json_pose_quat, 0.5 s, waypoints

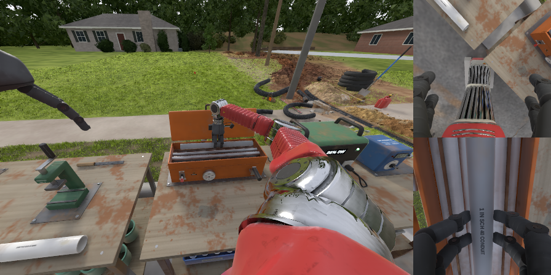R 446 -630 217, -1 0 -100, -70 71 1, 25, tips 18 -20 146, 18 21 146, -18 21 146, -18 -21 146. L 471 -32 566, 0 0 -100, 0 -100 0, 126, tips 18 74 147, 18 -74 147, -18 -74 147, -18 74 147. Camera 71 -69 713, 53 -64 -55, -77 -63 0
{"right": {"position": [0.446, -0.630, 0.217], "rotation": [0.002, 0.380, -0.925, -0.003], "gripper": 0.025, "thumb": [0.018, -0.020, 0.146], "index": [0.018, 0.021, 0.146], "middle": [-0.018, 0.021, 0.146], "ring": [-0.018, -0.021, 0.146]}, "left": {"position": [0.471, -0.032, 0.566], "rotation": [0.000, 1.000, 0.000, -0.001], "gripper": 0.126, "thumb": [0.018, 0.074, 0.147], "index": [0.018, -0.074, 0.147], "middle": [-0.018, -0.074, 0.147], "ring": [-0.018, 0.074, 0.147]}}

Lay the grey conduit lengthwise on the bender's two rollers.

{"right": {"position": [0.452, -0.636, 0.209], "rotation": [0.002, 0.380, -0.925, 0.001], "gripper": 0.010, "thumb": [0.018, 0.007, 0.133], "index": [0.018, -0.017, 0.126], "middle": [-0.018, -0.017, 0.126], "ring": [-0.018, 0.014, 0.128]}}
